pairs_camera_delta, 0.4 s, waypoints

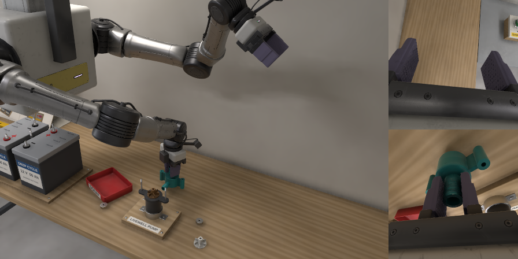R -82 153 1211, -6 87 48, 61 42 -68, 24. L 205 -191 818, 70 71 -3, -45 41 -80, 94. Base. Camera 808, 5 -88 -48

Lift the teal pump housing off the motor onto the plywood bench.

R: position x=-1 y=+24 z=+11 rotation rx=+0.0 ry=+0.3 rz=-0.6 grip=-24 | L: position x=+0 y=+0 z=-1 | base forward=+0 left=+0 turn_left=+0.0
